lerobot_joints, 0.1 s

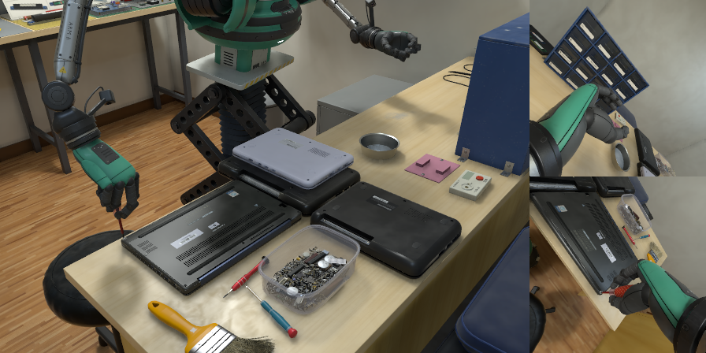R joints 12 132 -89 101 39 39 47, 135 -635 89, -15 -9 -98, 97 17 -17, 10, tips 15 32 124, 24 58 126, 6 56 125, -10 43 56, -22 42 51. L joints -66 59 31 138 41 22 95, 363 211 207, 37 -93 -2, -93 -36 -3, 42, tips 15 -18 124, 23 -75 126, 6 -75 125, -10 -40 66, -21 -39 60. Torso joints 227. Base. Camera 765 -1092 584, -47 72 -51, 84 54 -2
{"right_j1.pos": 11.7, "right_j2.pos": 131.6, "right_j3.pos": -88.6, "right_j4.pos": 101.3, "right_j5.pos": 39.1, "right_j6.pos": 38.5, "right_j7.pos": 46.6, "right_grip.pos": 10, "right_thumb_x.pos": 15.4, "right_thumb_y.pos": 32.4, "right_thumb_z.pos": 124.3, "right_index_x.pos": 23.5, "right_index_y.pos": 58.4, "right_index_z.pos": 125.7, "right_middle_x.pos": 6.4, "right_middle_y.pos": 56.0, "right_middle_z.pos": 124.8, "right_ring_x.pos": -9.8, "right_ring_y.pos": 43.5, "right_ring_z.pos": 55.8, "right_little_x.pos": -21.6, "right_little_y.pos": 42.3, "right_little_z.pos": 50.5, "left_j1.pos": -66.3, "left_j2.pos": 58.5, "left_j3.pos": 31.5, "left_j4.pos": 137.6, "left_j5.pos": 41.1, "left_j6.pos": 22.1, "left_j7.pos": 94.8, "left_grip.pos": 44, "left_thumb_x.pos": 14.5, "left_thumb_y.pos": -18.1, "left_thumb_z.pos": 124.5, "left_index_x.pos": 23.2, "left_index_y.pos": -74.8, "left_index_z.pos": 125.6, "left_middle_x.pos": 5.9, "left_middle_y.pos": -74.9, "left_middle_z.pos": 125.4, "left_ring_x.pos": -10.2, "left_ring_y.pos": -40.4, "left_ring_z.pos": 66.1, "left_little_x.pos": -21.4, "left_little_y.pos": -38.8, "left_little_z.pos": 59.6, "t1.pos": 227.4, "forward.pos": 0.0, "left.pos": 0.0, "turn_left.pos": 0.0}

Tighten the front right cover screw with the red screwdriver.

{"right_j1.pos": 13.0, "right_j2.pos": 133.1, "right_j3.pos": -89.2, "right_j4.pos": 105.3, "right_j5.pos": 46.0, "right_j6.pos": 31.2, "right_j7.pos": 51.8, "right_grip.pos": 1, "right_thumb_x.pos": 16.8, "right_thumb_y.pos": 48.5, "right_thumb_z.pos": 119.2, "right_index_x.pos": 21.6, "right_index_y.pos": 48.5, "right_index_z.pos": 122.2, "right_middle_x.pos": 6.3, "right_middle_y.pos": 52.7, "right_middle_z.pos": 123.7, "right_ring_x.pos": -9.9, "right_ring_y.pos": 43.6, "right_ring_z.pos": 55.7, "right_little_x.pos": -21.2, "right_little_y.pos": 42.4, "right_little_z.pos": 50.5, "left_j1.pos": -66.3, "left_j2.pos": 58.5, "left_j3.pos": 31.5, "left_j4.pos": 137.7, "left_j5.pos": 41.1, "left_j6.pos": 22.1, "left_j7.pos": 94.8, "left_grip.pos": 44, "left_thumb_x.pos": 14.6, "left_thumb_y.pos": -18.2, "left_thumb_z.pos": 124.5, "left_index_x.pos": 23.2, "left_index_y.pos": -74.9, "left_index_z.pos": 125.5, "left_middle_x.pos": 5.9, "left_middle_y.pos": -75.0, "left_middle_z.pos": 125.4, "left_ring_x.pos": -10.2, "left_ring_y.pos": -40.5, "left_ring_z.pos": 65.6, "left_little_x.pos": -21.1, "left_little_y.pos": -38.8, "left_little_z.pos": 59.6, "t1.pos": 227.3, "forward.pos": 0.0, "left.pos": 0.0, "turn_left.pos": 0.0}
